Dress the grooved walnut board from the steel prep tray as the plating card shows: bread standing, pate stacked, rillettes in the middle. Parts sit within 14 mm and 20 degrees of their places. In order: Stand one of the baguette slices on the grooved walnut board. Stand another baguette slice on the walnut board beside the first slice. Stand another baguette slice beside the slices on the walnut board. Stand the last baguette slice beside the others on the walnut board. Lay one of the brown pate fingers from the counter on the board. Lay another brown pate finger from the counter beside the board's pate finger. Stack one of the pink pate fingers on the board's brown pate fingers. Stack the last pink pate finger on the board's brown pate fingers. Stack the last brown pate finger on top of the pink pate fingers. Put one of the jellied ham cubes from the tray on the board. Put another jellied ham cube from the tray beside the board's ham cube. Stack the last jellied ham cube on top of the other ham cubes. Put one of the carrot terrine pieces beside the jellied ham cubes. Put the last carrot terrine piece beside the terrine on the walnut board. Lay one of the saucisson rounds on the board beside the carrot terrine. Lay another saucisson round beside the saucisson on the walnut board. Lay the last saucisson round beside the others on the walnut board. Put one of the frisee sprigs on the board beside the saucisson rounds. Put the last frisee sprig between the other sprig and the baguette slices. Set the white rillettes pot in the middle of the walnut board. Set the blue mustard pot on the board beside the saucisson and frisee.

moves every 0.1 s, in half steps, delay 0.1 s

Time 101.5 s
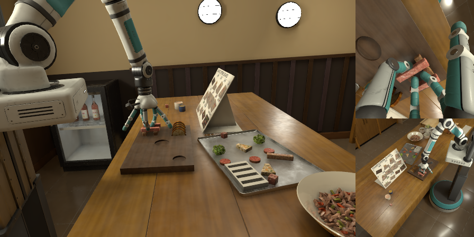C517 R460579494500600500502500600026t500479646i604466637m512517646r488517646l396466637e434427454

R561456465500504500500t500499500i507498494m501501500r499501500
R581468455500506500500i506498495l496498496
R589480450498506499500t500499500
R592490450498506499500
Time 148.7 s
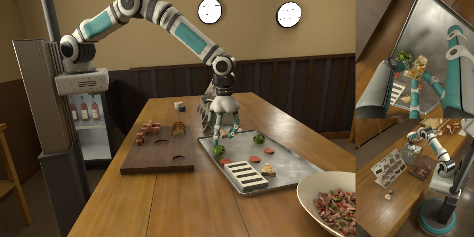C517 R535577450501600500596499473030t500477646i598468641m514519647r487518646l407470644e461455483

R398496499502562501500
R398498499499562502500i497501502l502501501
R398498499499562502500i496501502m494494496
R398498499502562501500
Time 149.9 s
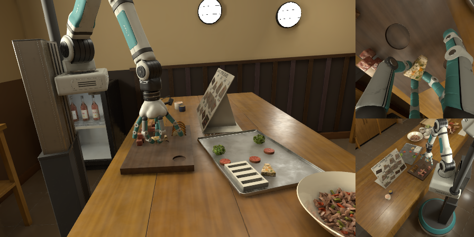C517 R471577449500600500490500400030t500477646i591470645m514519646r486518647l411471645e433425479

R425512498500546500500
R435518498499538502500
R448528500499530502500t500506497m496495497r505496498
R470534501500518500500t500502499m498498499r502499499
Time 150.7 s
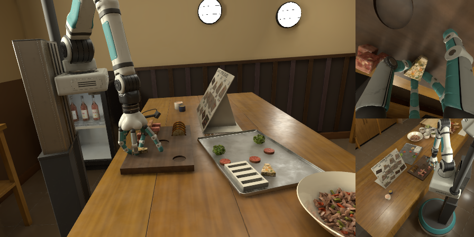C517 R453587448501600500454500411033t500475646i591470645m515521647r485519647l411471645e430427471

Rt500497500m502502500r499503500
Rt500496500m502503500r498504500
Rt500497500m501502500
Rr499502500
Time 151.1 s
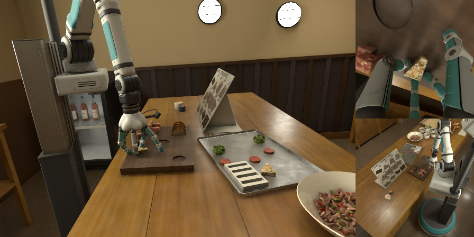C517 R453587448500600500454500411039t500472646i591470645m516523647r484522647l411471645e430427471

hold
R499500502
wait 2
R499480502
R503460502500498500500r499500500
R524444507500484500500i510497494r499501500l489497494
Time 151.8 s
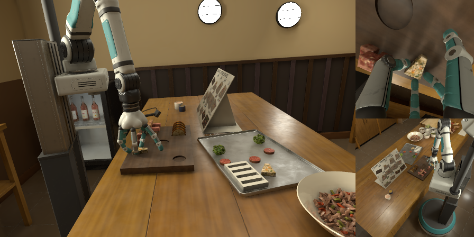C517 R453584448500600500454500411041t500471646i591470645m517523647r484523647l411471645e429426472

R551440514500466500500t500499500i516495490m501501500l484495491
R577452520500452500500t500498500i516495489l484495490
R590470522500444500500i511497492r499501500l488496491
R597482522500438500500i508498493m501501500r499501500l492497493
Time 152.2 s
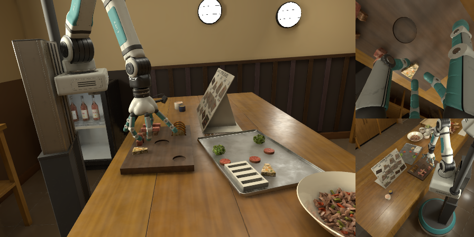C517 R466573451500600500481500402043t500470646i606465635m517524647r483524647l395466636e428420481

R599490523500436500500t500499500m501501500r499502500l494498495
R599494523500438500500t500499500m501501500r499501500
R599498523500438500500t500498500i504499496m501501500r499501500
R596500524501438498500t500499500i503499498l499500499
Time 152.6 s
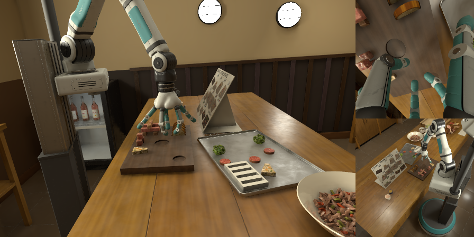C517 R488571456500600499528500404046t500469646i609465633m518525647r482525647l388464630e437424485

R591500523501440498500t500499500m501501500r499501500
R588502521500444500500i502499497
R584506520500446500500t500499500i502499498m501501500
R579510519501448498500
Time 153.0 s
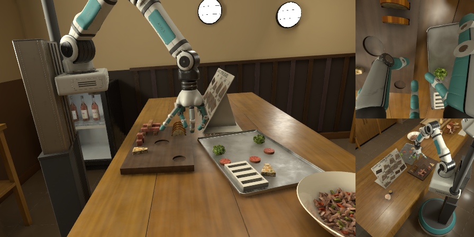C517 R509572461499600500568500426049t500468646i611464630m519526647r481526647l387464629e447432488

R571512518501454498500
R551518514501466498500
R531520508500478497500
R513512502
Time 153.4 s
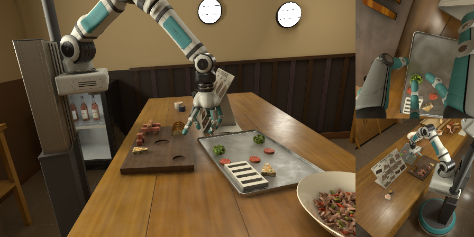C517 R523576465499600500587501450050t500467646i613463629m520527647r481526647l387464629e455440490

R502504501500498500500
hold
hold
B500499499
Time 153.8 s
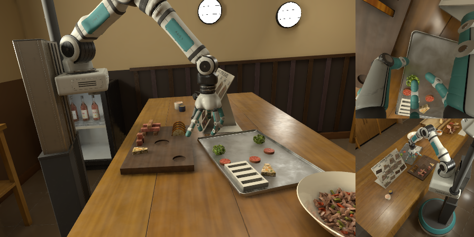C517 R524577465499600500588501453050t500467646i613463629m520527647r481526647l387464629e456443490

B504494490
B509483473
B514472457
B518465446
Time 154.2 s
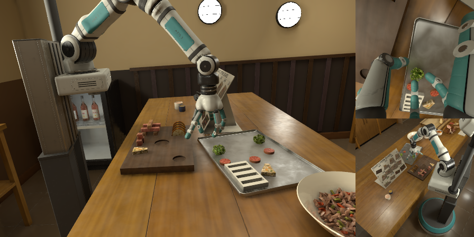C517 R525577454500600499585500448050t500467646i613463629m520527647r481526647l387464629e458443484

B520462442
B518465445
B514472455
B509483471
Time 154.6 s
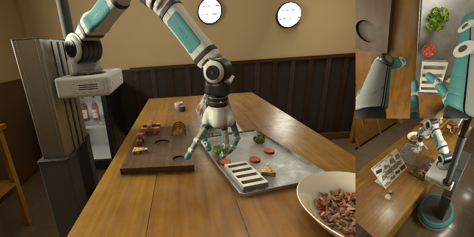C517 R525578414499600500575501434050t500467646i613463629m520527647r481526647l387464629e464443456

hold
R497494508498500499500
R498496506
hold
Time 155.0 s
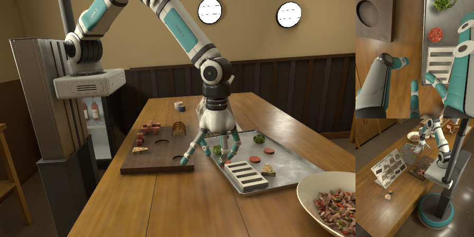C517 R523577408500600500573500432050t500467646i613463629m520527647r481526647l387464629e464442449

hold
hold
hold
hold
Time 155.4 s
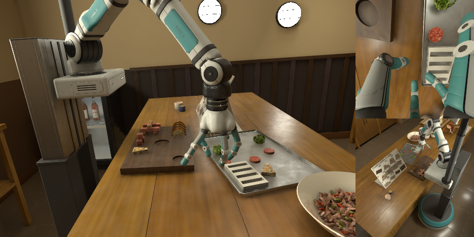C517 R524577407500600500573500432050t500467646i613463629m520527647r481526647l387464629e464443449

R518496503
R542494500
R568492501
R585492501
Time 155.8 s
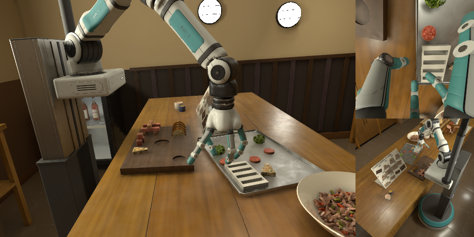C517 R530577407500600500573500432050t500467646i613463629m520527647r480526647l387464629e466445449

R590492500
R589492502
R585494501
R578498501
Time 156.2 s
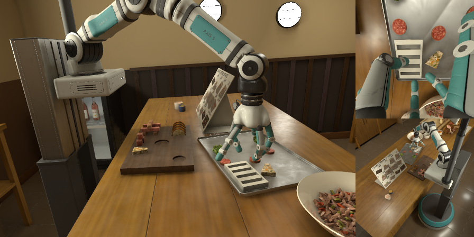C517 R550575407499600500573501432050t500467646i613463629m520527647r480526647l387464629e474457450

R560504501
R540508502
R519504501
hold
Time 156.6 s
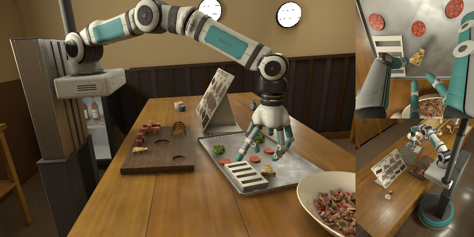C517 R563577407499600500573501432050t500467646i613463629m520527647r481526647l387464629e480472451

hold
R497498500
R499502502
R499516502500498500500
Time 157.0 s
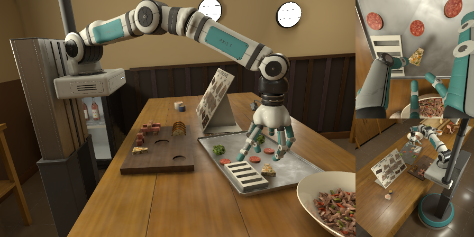C517 R563577407500600500573500432050t500467646i613463629m520527647r480526647l387464629e480473451

R499532502
R498546499
R500550500500498497500
R497546500
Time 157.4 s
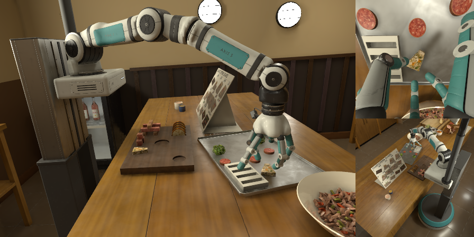C517 R563585407499600500574500433050t500467646i613463629m520527647r480526647l387464629e481478450

R497534500t500502500m499498500r502498500
R497518500t500505500m497496500r504496500
R499506502t500508500m495493500r505493500
Rt500510500m493491500r506491500
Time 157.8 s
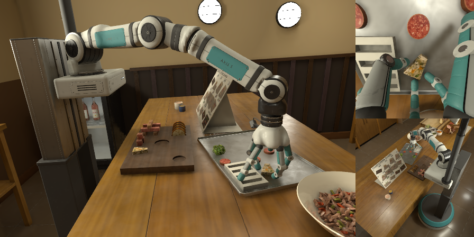C517 R563592407500600500574500433043t500470647i613463629m518524647r483524647l387464629e481484450

Rt500505500m496496500r503495500
Rt500505500m496495500r503496500
R496498502t500503498i499500501m498497498r502498498l501500501
Rt500506496i496501504m496494496r504495496l504501504
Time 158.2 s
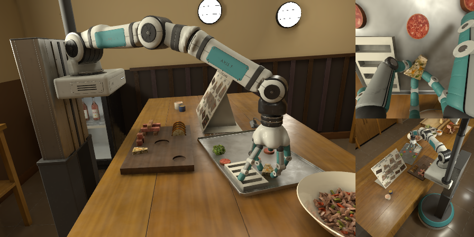C517 R563592407501600500574500433032t500476647i613463629m514520648r486519648l387464629e481484450

Rt500509495i494502505m495492495r506493495l506502505
Ri494502506m495493496l506502505
Ri494502505r505495497l506502505
R497496500i494502505l506502505
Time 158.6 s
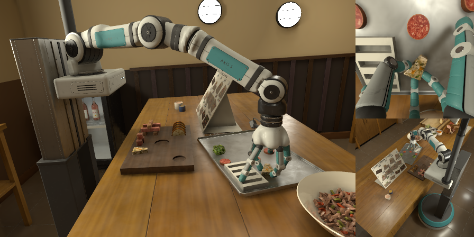C517 R563592407501600500574500433030t500477646i606465635m514519647r487518646l394466635e481484450

Ri494502505l506502505
R497496500i494502504l506502504
Ri497501502
hold
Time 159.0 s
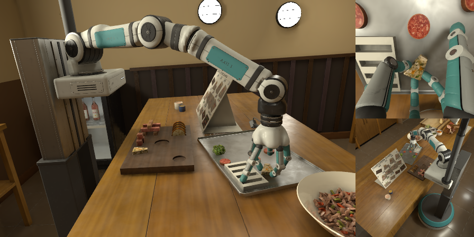C517 R563591407500600500574500433030t500477646i600468640m514519647r487518646l398467638e481484450

Ri497501502l506502504
R498488503
R496468502
R482450504500506500500l505501503
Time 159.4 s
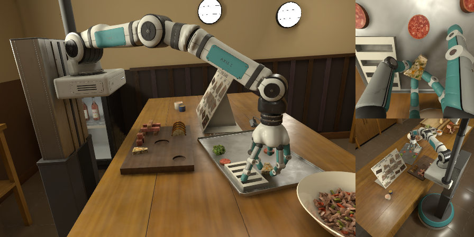C517 R563589407500600500574500433030t500477646i597468642m514519647r487518646l403469641e481481450

R457440509500514500500
R434442514500522500500
R416456519500528500500l502500501
R406472522502532501500
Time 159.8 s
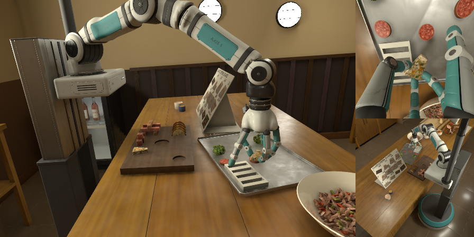C517 R553578409501600499565499424030t500477646i596469642m514519647r487518646l405470643e477464451

R401484523502534501500
R396490522502534501500
R394494525502534501500
R392496524502536501500
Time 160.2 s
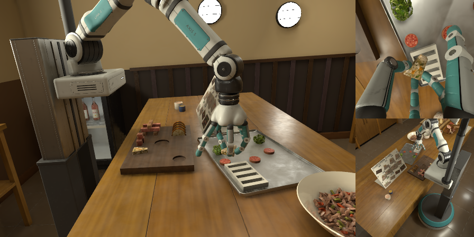C517 R531575414501600500544499410030t500477646i596469642m514519647r487518646l406469643e468444452

R393498523502536501500
R395498524500534503500
R395498524499534502500
R395498524500536500500
